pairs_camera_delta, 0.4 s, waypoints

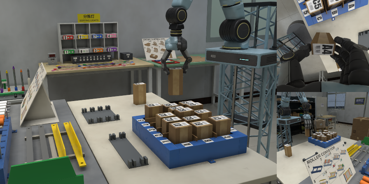R 197 -119 1551, 2 97 26, -100 2 1, 69, tips 0 -46 176, 30 44 178, 0 46 178, -30 38 178. Camera 548, -2 -97 -25

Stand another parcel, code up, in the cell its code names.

position x=-46 y=-22 z=-111 rotation rx=+0.0 ry=-7.0 rz=-3.8 grip=-15 thumb thumb_x=+0 thumb_y=+8 thumb_z=-1 index index_x=+0 index_y=-6 index_z=-1 middle middle_x=+0 middle_y=-7 middle_z=-1 ring ring_x=+0 ring_y=+0 ring_z=+0
